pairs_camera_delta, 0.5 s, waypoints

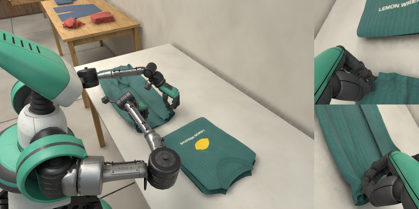R -98 78 1131, 4 80 60, 28 -58 76, 0, tips 15 49 120, 19 60 125, 4 56 125, -13 52 121, -28 54 109. L 67 19 1206, 2 80 60, -96 -15 22, 0, tips 15 -39 125, 22 -52 126, 3 -53 126, -12 -47 122, -27 -49 109. Base. Camera 793, -4 -80 -60

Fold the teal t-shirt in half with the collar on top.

R: position x=+14 y=-41 z=-30 rotation rx=+0.9 ry=-0.6 rz=-3.0 grip=+1 thumb thumb_x=+4 thumb_y=+21 thumb_z=-11 index index_x=+0 index_y=-20 index_z=-8 middle middle_x=+1 middle_y=-8 middle_z=-4 ring ring_x=+0 ring_y=-1 ring_z=+0 little little_x=+0 little_y=-1 little_z=+0 | L: position x=+11 y=-43 z=-24 rotation rx=+1.0 ry=-0.8 rz=-2.6 grip=+1 thumb thumb_x=+5 thumb_y=-38 thumb_z=-20 index index_x=-3 index_y=+21 index_z=-11 middle middle_x=+1 middle_y=+12 middle_z=-6 ring ring_x=+0 ring_y=+0 ring_z=+0 little little_x=+0 little_y=+0 little_z=+0 | base forward=+0 left=+0 turn_left=+0.0
